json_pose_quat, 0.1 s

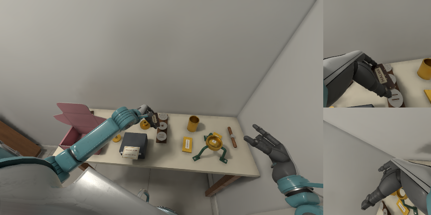R 433 -130 1118, 44 89 13, 86 -37 -37, 72, tips 15 -12 123, 16 105 124, 6 44 74. L 467 255 941, 31 -43 -85, -81 -59 0, 61, tips 15 5 125, 15 -97 126, 6 -45 63. Base. Camera 109 35 1470, 62 30 -73, 43 -90 0
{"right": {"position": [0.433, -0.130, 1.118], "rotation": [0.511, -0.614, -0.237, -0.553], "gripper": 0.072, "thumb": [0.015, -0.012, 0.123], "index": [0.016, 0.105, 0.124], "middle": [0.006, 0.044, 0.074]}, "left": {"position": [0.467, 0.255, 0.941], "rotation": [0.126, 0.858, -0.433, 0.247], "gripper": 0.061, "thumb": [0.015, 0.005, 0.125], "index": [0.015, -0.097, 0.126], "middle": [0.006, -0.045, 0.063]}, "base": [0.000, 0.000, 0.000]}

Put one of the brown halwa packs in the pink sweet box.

{"right": {"rotation": [0.511, -0.614, -0.236, -0.553], "index": [0.016, 0.106, 0.124], "middle": [0.006, 0.043, 0.075]}, "left": {"position": [0.439, 0.269, 0.941], "rotation": [0.113, 0.876, -0.404, 0.239], "gripper": 0.046, "thumb": [0.017, -0.009, 0.127], "index": [0.015, -0.086, 0.128]}}
